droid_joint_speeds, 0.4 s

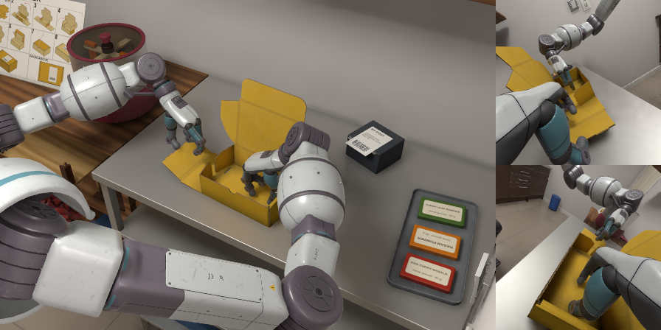R joints 73 41 -55 89 92 -73 -59, 706 -147 24, 0 1 -100, -4 100 1, 24, tips 21 27 153, 22 88 155, 9 55 93. L joints 66 35 -40 86 93 -80 -55, 703 118 45, -11 -18 -98, -4 98 -17, 34, tips 25 -20 139, 24 -95 140, 8 -54 93. Torso joints 473. Base. Camera -144 -809 1085, 58 48 -66, 63 -78 -2

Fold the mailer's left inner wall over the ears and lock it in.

[0.00, 0.00, 0.00, 0.00, 0.00, 0.00, 0.00, 0.82, 0.000, 0.000, 0.000, 0.000, 0.000, 0.000, 0.000, 0.000, 0.000, -0.12, -0.01, 0.16, 0.15, 0.07, 0.23, -0.06, 0.74, -0.002, -0.002, -0.001, 0.000, 0.000, 0.000, 0.000, 0.000, 0.000, 0.000, 0.000, 0.000, 0.000]
